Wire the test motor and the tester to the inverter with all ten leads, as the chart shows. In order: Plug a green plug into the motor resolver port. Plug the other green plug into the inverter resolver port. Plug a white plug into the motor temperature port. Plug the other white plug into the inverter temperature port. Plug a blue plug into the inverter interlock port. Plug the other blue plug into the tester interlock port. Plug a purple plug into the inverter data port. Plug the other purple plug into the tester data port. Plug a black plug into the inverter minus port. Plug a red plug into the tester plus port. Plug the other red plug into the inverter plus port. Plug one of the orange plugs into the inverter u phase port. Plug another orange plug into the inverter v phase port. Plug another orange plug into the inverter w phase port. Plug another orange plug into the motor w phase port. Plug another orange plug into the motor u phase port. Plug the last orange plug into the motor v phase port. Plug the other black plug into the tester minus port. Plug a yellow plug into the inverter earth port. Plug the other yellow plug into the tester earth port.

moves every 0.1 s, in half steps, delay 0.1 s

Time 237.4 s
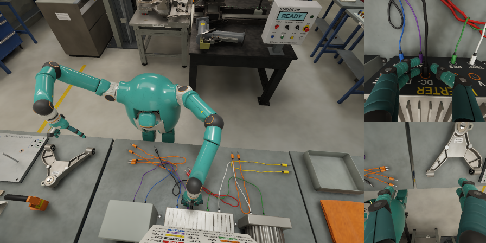C553 R343706380500600500400500510126t500425646i512574647m488574647e321652451 L511752302499600490599500488021t500520645i512482647m488482646e538670373

L498506589502552500500
L497518573502576500500i500499500m500499501e543496534
L495520555500592500500e535502527
L496522549500598502500
L498526546502600502500
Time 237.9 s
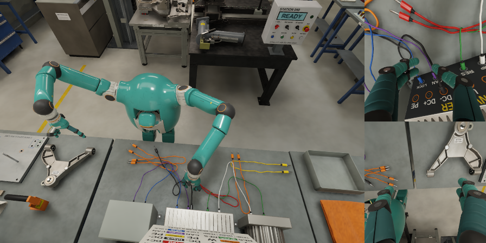C553 R343706380500600500400500510126t500425646i512574647m488574647e321651451 L511753323495599492579499439025t500522645i512480647m488479647e552665385

L498524544500600500500
L498526542500600500500
L498528542500600500500e513516505
L498530542500600502500e508512503
L498532540500600502500
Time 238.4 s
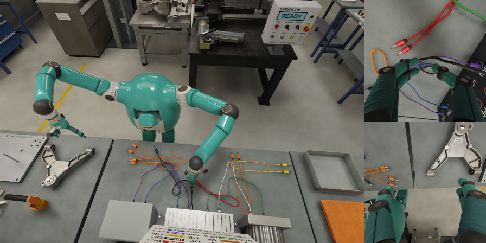C553 R343706380500600500400500510126t500425646i512574647m488574647e321652451 L510760335490600500498500400025t500522645i512479647m488479647e558670388

L498532540500596500500
L498540542500582500500
L498542542500562502500
L499536534500534500500
L500524524500512500500
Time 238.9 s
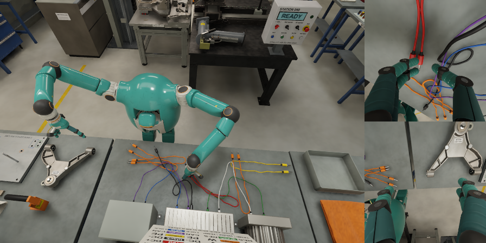C553 R343706380500600500400500510126t500425646i512574647m488574647e321651451 L509770347493599507427500432025t500522645i512479647m488479647e560675388

L499514514
L501506506
hold
hold
hold
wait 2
